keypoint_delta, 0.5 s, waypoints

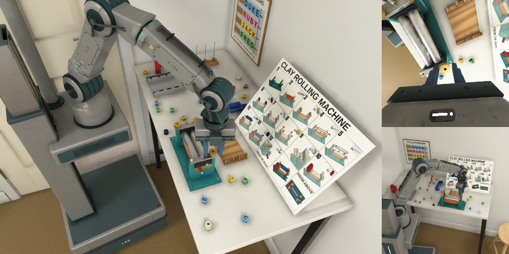R 68 678 556, 1 100 0, 100 -1 1, 33. Camera 796, 0 72 70, 100 0 0

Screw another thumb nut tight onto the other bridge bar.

R500500500532500503466501497
